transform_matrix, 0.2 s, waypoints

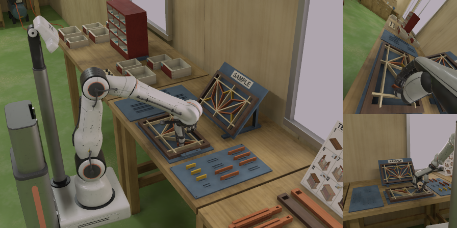R 502 108 28, 3 8 -100, 26 96 9, 9, tips 22 51 176, 32 82 178, 10 81 177, -15 61 80, -31 59 72. Base. Camera -160 -1535 1233, 30 80 -51, 93 -36 -2
matrix: -0.965 0.262 0.027 0.502 0.263 0.961 0.082 0.108 -0.005 0.086 -0.996 0.028; gripper: 0.009; thumb: 0.022 0.051 0.176; index: 0.032 0.082 0.178; middle: 0.010 0.081 0.177; ring: -0.015 0.061 0.080; little: -0.031 0.059 0.072
base: 0.000 0.000 0.000

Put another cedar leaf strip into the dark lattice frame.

matrix: -0.965 0.262 0.027 0.502 0.263 0.961 0.081 0.108 -0.005 0.086 -0.996 0.029; gripper: 0.011; thumb: 0.022 0.050 0.176; middle: 0.010 0.083 0.178; ring: -0.014 0.061 0.080; little: -0.032 0.059 0.072
